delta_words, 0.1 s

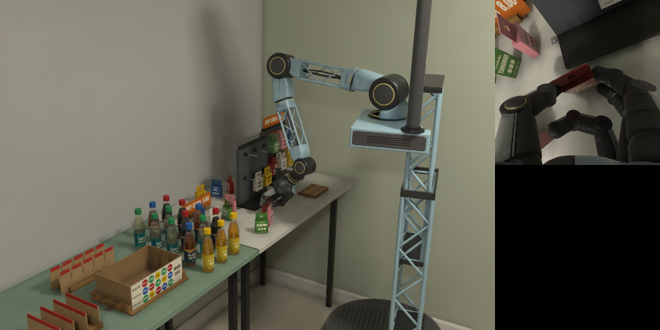R 103 1051 2598, -56 77 32, 75 29 60, 57, tips 0 -36 176, 30 31 178, 0 44 178, -30 -25 119. Base. Camera 1901, 0 31 95, 100 0 0

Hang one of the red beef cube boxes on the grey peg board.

R up 10 tipaway 0 close 15t500507498i500490497m500500500r500500500 B500500500
